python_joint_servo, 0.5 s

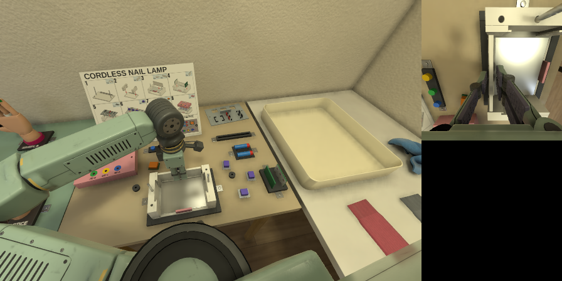R joints -68 97 80 139 78 91 26, 537 -15 56, 1 0 -100, -99 14 -1, 18. Torso joints 619. Base. Camera 230 -25 546, 63 -21 -75, -31 -95 0
arm.servo_j([-1.186, 1.698, 1.398, 2.431, 1.364, 1.583, 0.449])
arm.gripper.move(0.018)
torso.move(0.619)
base.move(0.000, 0.000, 0.000)

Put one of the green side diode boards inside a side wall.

arm.servo_j([-1.180, 1.740, 1.307, 2.409, 1.268, 1.615, 0.420])
